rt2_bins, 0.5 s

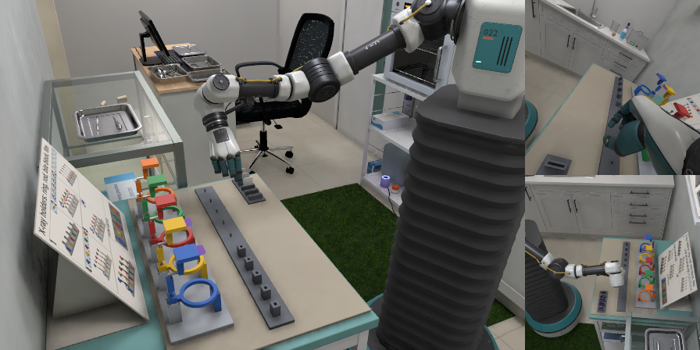R 493 -445 125, -8 18 -98, 63 77 10, 5, tips 15 32 125, 16 62 126, 6 43 74, -10 40 66, -21 39 60. Base. Camera 1254 232 686, -69 -54 -48, -61 79 -1

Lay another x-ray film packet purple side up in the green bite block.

0 129 128 127 128 128 128 241 128 128 128 128 128 128 128 128 128 128 128 128 128 128 128 125 126 128
